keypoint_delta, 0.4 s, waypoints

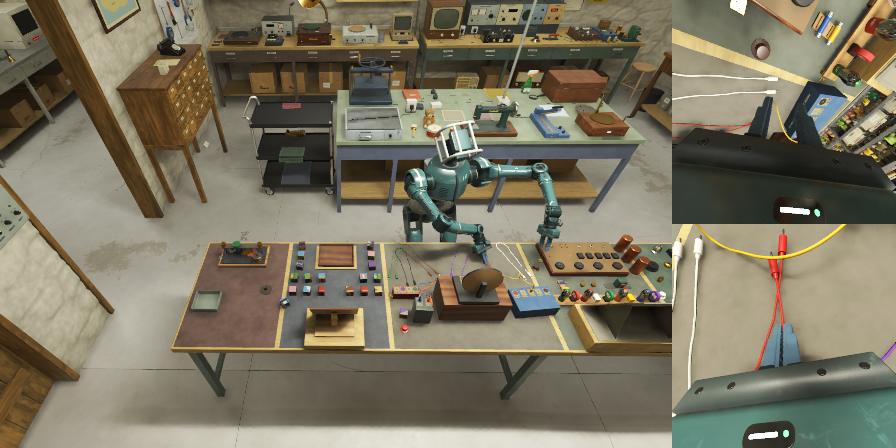R 873 1682 1350, 30 76 -57, -88 0 -47, 2. L 1142 1517 1317, -7 90 -43, 23 -40 -89, 31. Base. Camera 2500, -1 71 71, 100 2 0

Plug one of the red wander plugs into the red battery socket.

R474500550496501497504501501 L500500500 B500500500
